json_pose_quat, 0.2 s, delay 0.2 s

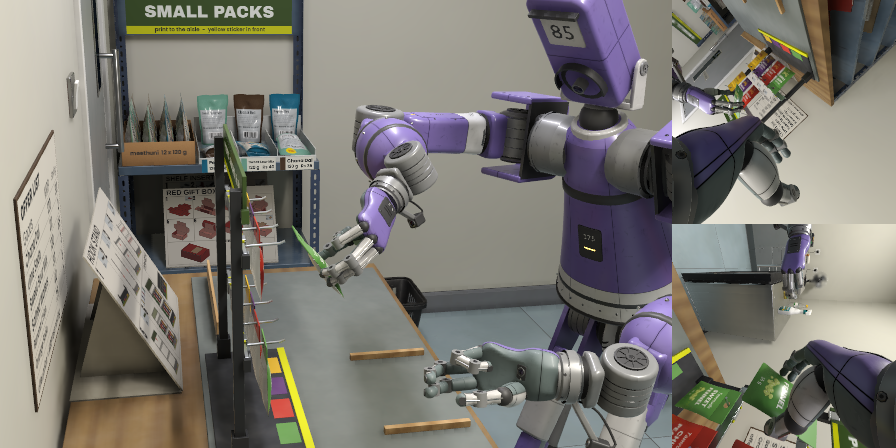R 689 -49 299, 73 -42 -54, 50 87 0, 64, tips 15 7 125, 24 86 125, 7 86 125, -10 40 63. L 766 267 251, 99 -11 11, 10 99 11, 40, tips 15 -19 125, 24 -74 125, 7 -74 125, -10 -40 66. Base. Camera 1473 853 757, -63 -71 -31, -75 66 2
{"right": {"position": [0.689, -0.049, 0.299], "rotation": [0.462, 0.228, 0.848, -0.123], "gripper": 0.064, "thumb": [0.015, 0.007, 0.125], "index": [0.024, 0.086, 0.125], "middle": [0.007, 0.086, 0.125], "ring": [-0.010, 0.040, 0.063]}, "left": {"position": [0.766, 0.267, 0.251], "rotation": [0.746, 0.072, 0.662, -0.001], "gripper": 0.040, "thumb": [0.015, -0.019, 0.125], "index": [0.024, -0.074, 0.125], "middle": [0.007, -0.074, 0.125], "ring": [-0.010, -0.040, 0.066]}, "base": [0.000, 0.000, 0.000]}

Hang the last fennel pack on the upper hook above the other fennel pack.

{"right": {"position": [0.696, -0.053, 0.299], "rotation": [0.471, 0.227, 0.843, -0.123], "gripper": 0.061, "thumb": [0.015, 0.009, 0.125], "index": [0.024, 0.084, 0.125], "middle": [0.006, 0.084, 0.125]}, "left": {"position": [0.766, 0.267, 0.252], "thumb": [0.014, -0.019, 0.124]}}
